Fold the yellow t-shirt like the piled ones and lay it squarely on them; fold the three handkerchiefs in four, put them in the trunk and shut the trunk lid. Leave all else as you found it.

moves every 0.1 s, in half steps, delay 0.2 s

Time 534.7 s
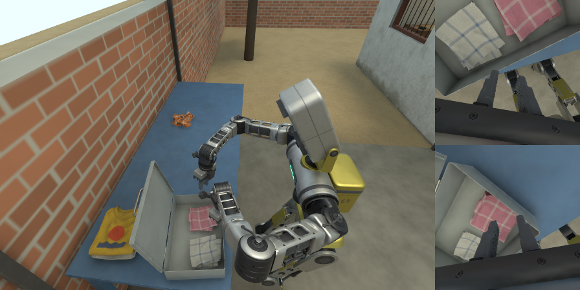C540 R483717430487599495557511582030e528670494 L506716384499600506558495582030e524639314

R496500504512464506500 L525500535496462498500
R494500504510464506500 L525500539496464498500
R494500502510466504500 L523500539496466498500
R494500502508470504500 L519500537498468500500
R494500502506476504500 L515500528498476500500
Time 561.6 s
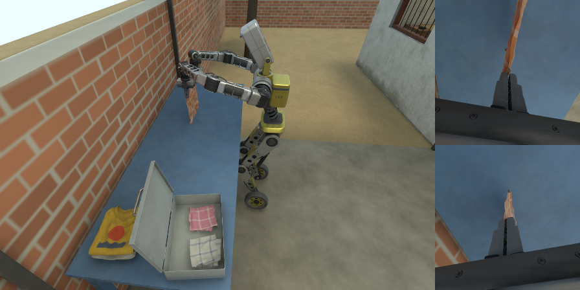C540 R457690661498600500598502482002e520653694 L447690606498600500598502482002e495639550

R462502548504500520500 L462502544504500522500
R458508548506502524500 L456508544504498526500
R456518546507502528500 L456518540505498528500
R469530535506500526500 L467530529504500526500e499504508
R488538521504500522500 L486536517504500522500
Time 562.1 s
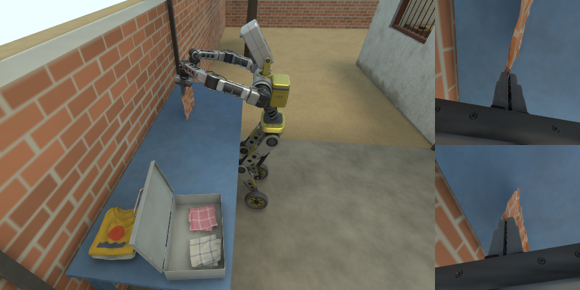C540 R448691672480598504596520482002e522653699 L438691618480598504596520483002e495641560

R518538504503500516500 L518538502501500516500
R546538496503500508500 L545538492501500508500
R555536491 L555536487
R555536491 L555534487
R554534493500500500500 L553534487500500500500e503490472
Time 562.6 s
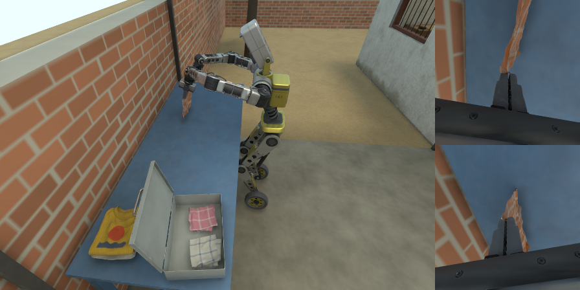C540 R451700675467594506592534483002e529659709 L441700620467594506593534483002e494641555

R556532493 L553532489
R555532491 L555532489
R553534491 L553534487
R551536491 L551534487
R549536491 L549536489
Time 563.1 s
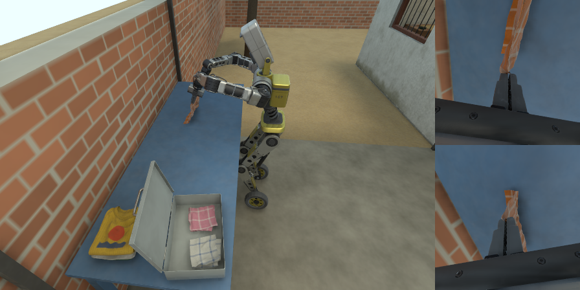C540 R466709672466594506592534483002e536663717 L455709618466594507592534483002e495639548

R550538493 L549540489
R548540494 L549542489
R547542492 L547542490e498504500
R547542492 L547542490
R548542494 L547542490
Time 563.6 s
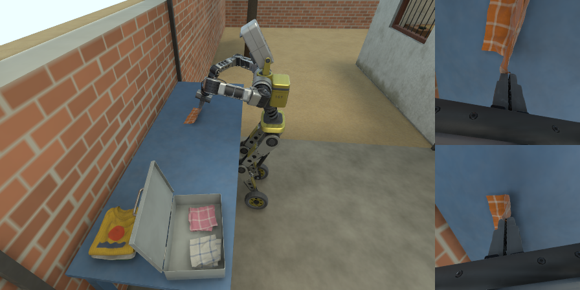C540 R479718670466594506592534483002e543667722 L469718615467594507592534483002e494641545

R548544494 L547542490
R547542492 L547542490
R547542492 L547542490
R548542494e517514506 L545542490
R546542494e517514506 L545542492
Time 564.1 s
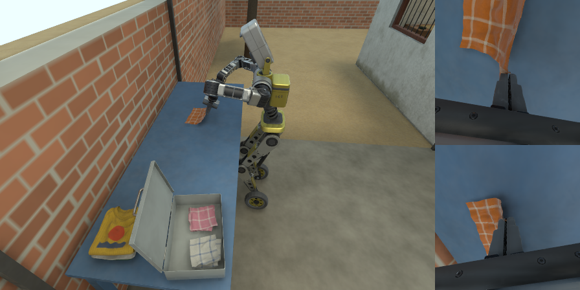C540 R491729668467594506592534483002e548672725 L481729613467594507592534483002e493644545

R547542492e517516506 L547542490
R547542492 L547542490
R548540494e522532504 L547542490
R550540493e530548503 L549540489
R549538491e536558501 L551538489e496526524
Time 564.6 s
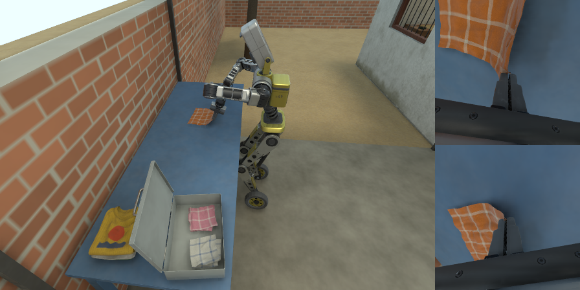C540 R504740665467594506592534483002e552677726 L493740610467594507592534483002e492650548

R549536491e540556498 L549536489
R548532494e540548496 L547532490
R544526494e538540496 L543526490
R536518495e530530497 L535518491
R526512496e522520498 L526512494
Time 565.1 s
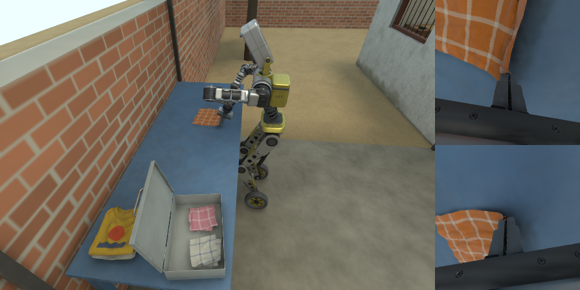C540 R516749663467594506593534483002e562690726 L506749608467594507592534483002e491657554

R512506499 L514508497
hold
hold
hold
R504498498500500496538 L504496498500500496538
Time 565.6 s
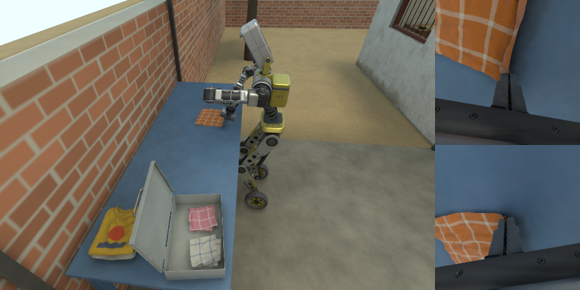C540 R521752662467594506593534483002e567694725 L511752607467594507592534483002e491661557

R510494497499500492500 L510494499497500492500
R514492495497500490500 L514492499497500490500
R516490495497500488500 L514492499497500488500
R512490497499500488500 L512490499499500488500
R508490497499500490500 L510490499499498490500
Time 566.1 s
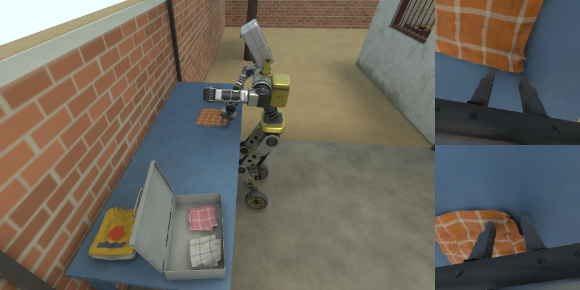C540 R523750662472596505594528482040e566694725 L513750607472596505594528482040e491660556

R506488499497500490500 L508488497497500490500
R506482501497500490500 L506482497497500490500
R503466506499500490500 L500466496499500488500
R501450508499500488500 L497450492499500486500
R499440510497500486500 L495440488497500486500
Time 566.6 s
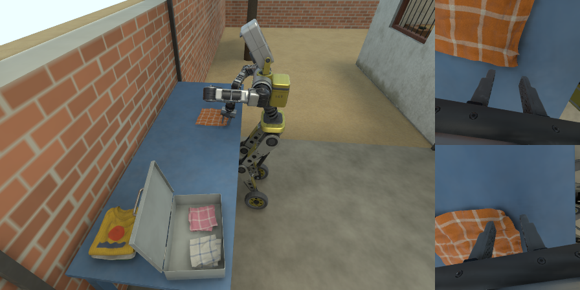C540 R525746662482598503597519482040e564692726 L515746606482598503597518482040e491657553

R499442512497500486500 L495442488497500488500
R499464508 L495464494499500492500
L498488498
hold
hold
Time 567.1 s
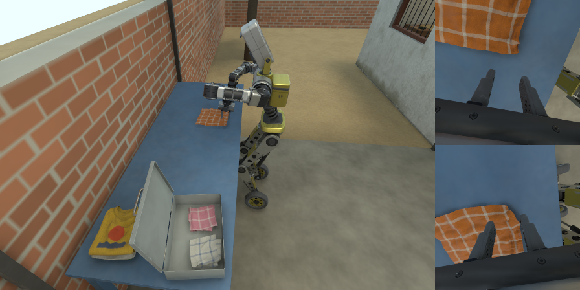C540 R525734664491600502598509482040e562686727 L514734604492600502598508482040e493648544

R490500501500494498500 L500502502500496500500
R480500502502490500500 L501502506500490500500
R470498503502484500500 L501500510500484498500
R462498504502478500500 L503500514500478496500
R454496504502474502500 L503500516500474496500e500500522
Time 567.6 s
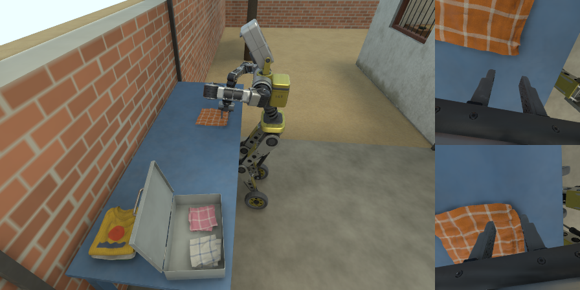C540 R522734664491600502599509487040e561686727 L514734605492600502599508487040e492648544

R452496502502472502500 L504500518500472496500
R452498502504472502500e471492489 L504500520500470496500
R450498501504472502500 L504500520502470496500
R452498500504472502500 L504500518502472498500
R454498500502470500500 L504500520500472498500
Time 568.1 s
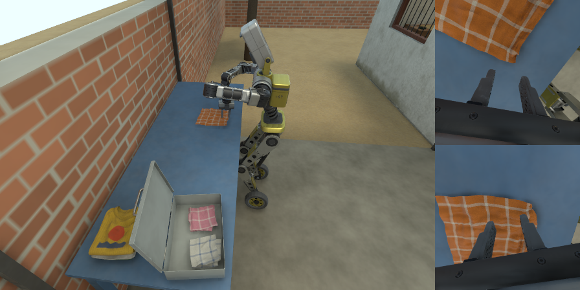C540 R510733665490599502599509512040e555686725 L515734610496600500599504512040e492649549

R456500498502470500500 L504500520500472496500
R456500498504472502500 L504500520502472496500
R457500496504472502500 L504500520502470496500
R459498496502472502500 L504500522500470496500
R461498496502472502500 L502500522500472496500
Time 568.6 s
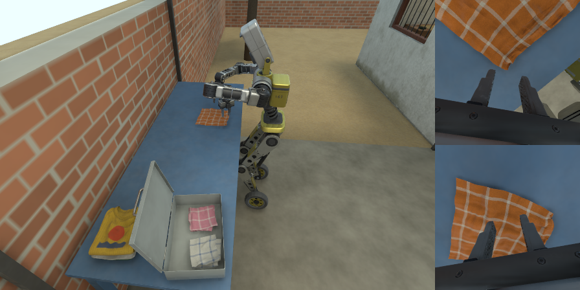C540 R498733665489599503592509538040e547685721 L516734615499600500592501538040e492651553

R461500496504470502500 L504500522500472496500
R461502494504470502500 L504502522500470496500
R461502490502472500500 L504502526500472498500
R460504484502472500500 L505504528498472498500e503500528
R460506480504472500500 L505506528498470496500
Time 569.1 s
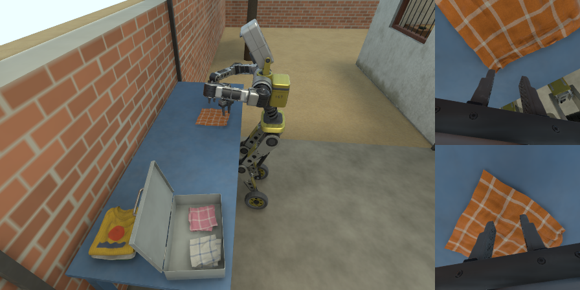C540 R487733663488599502578508562040e541684717 L517734621503600499578499562040e492653558

R460508478504472500500 L505508530498470496500
R459510474504472500500 L505508532498472496500
R459514472502470502500 L505510532498472498500
R461516471502470502500 L505514532498472498500
R463518471504472500500 L505516530498472498500
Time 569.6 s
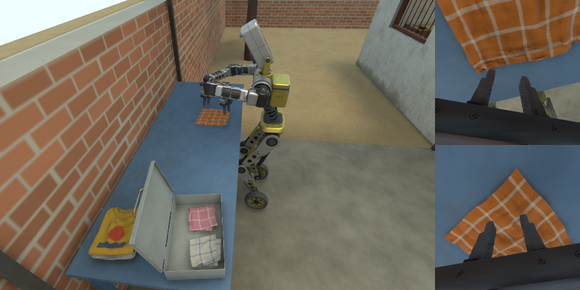C540 R476735657489599502559505581040e533684709 L518736629506600498559498581040e492655566

R465518471504472500500 L505518528500472496500
R469522473502472500500 L504520526500470496500
R474524476502472500500 L504522524498470496500
R478526482504472500500 L502526520498472498500
R485528485504472500500 L501528514498472498500e503512514
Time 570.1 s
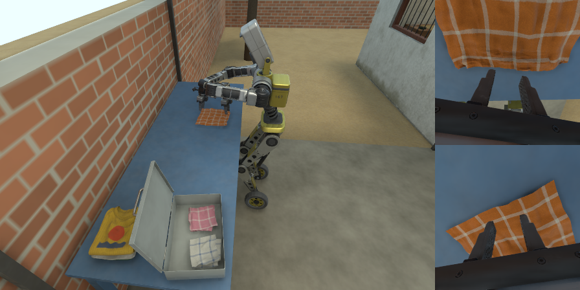C540 R467740649488599502535502594040e526685699 L520741637510600498534499594040e494660573

R491530489502474500500 L501528508498474498500
R495532494502480502500 L503528506500480498500
R498532498500488502500 L500530504500490498500
R498530500500496500500 L500530500
R500526500 L500526500
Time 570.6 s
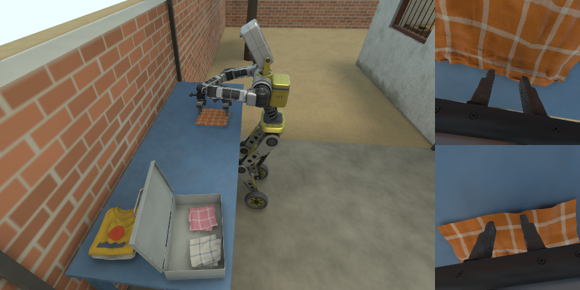C540 R464749646488599502513500599040e523687694 L520748640512599499513500599040e495665577

R500522500 L500522500
R500516500 L500516500
R500512500 L500512500
hold
hold
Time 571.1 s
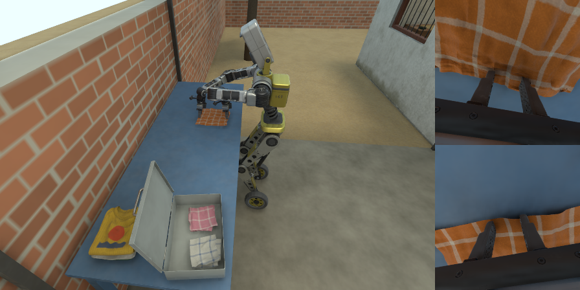C540 R463754646488599502512500599040e524690693 L520754640512599498512500599040e496669578

hold
R500502500500500500490 L500502498500500500490
R500502500500500500490 L500502498500500500490
R500502500500500500490 L500502500500500500490
R500502500500500500490 L500502500500500500490
R500502500500500500490 L500502500500500500490
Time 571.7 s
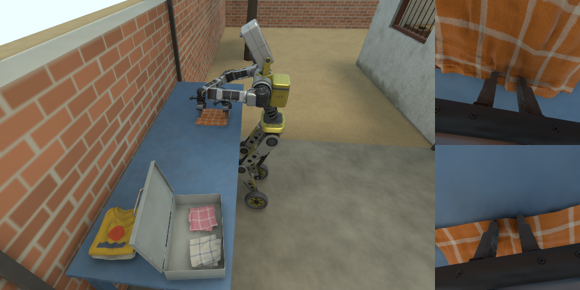C540 R463755646488599502512500599030e524690692 L520755640512599499512500599030e496669578

R500502500500500500490
R500502502500500500494 L500502498500500500490
R500502502500500500495 L500502498500500500490
L500502500500500500495
L500502500500500500495
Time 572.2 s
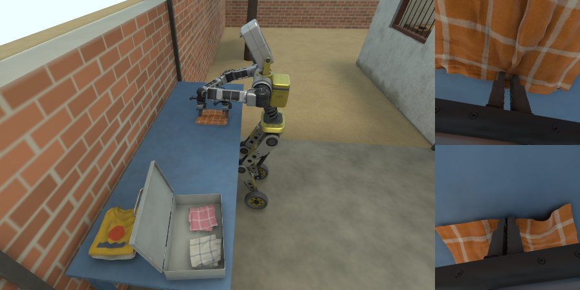C540 R463755646488599502512500599004e524690693 L520755640512599499512500599010e496669578

L500502500500500500495
hold
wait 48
R500494500 L500494498
R500486500 L500486500
R498472502 L500474502
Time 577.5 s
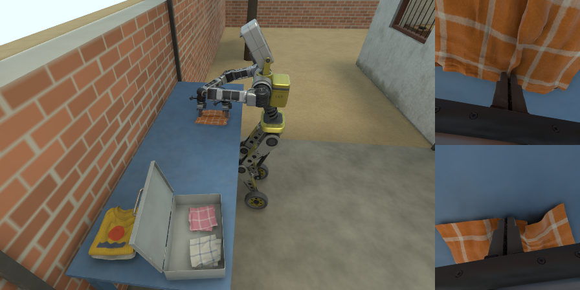C540 R463755646488599502512500599003e524690693 L520755640512599499512499599002e496669577

R500464504 L502464504
R502458504e499492506 L503458506e500470502
R505456506e499478514 L505456506
R505456510 L507454507
R505454512 L507456509
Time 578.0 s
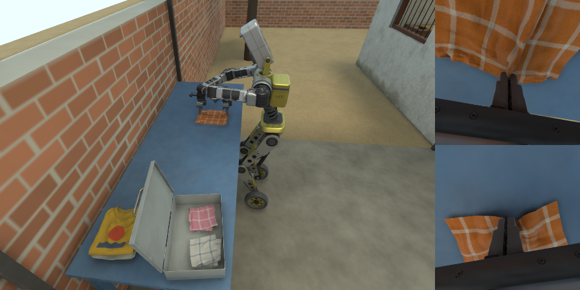C540 R464747647488599502512500599003e524688694 L521747640512599499512500599002e495665577

R509456515500502500500 L507458513
R512456517 L509458515498502500500
R512458519 L514456517
R512458521500502500500 L514458519500502500500
R514460523 L514462519
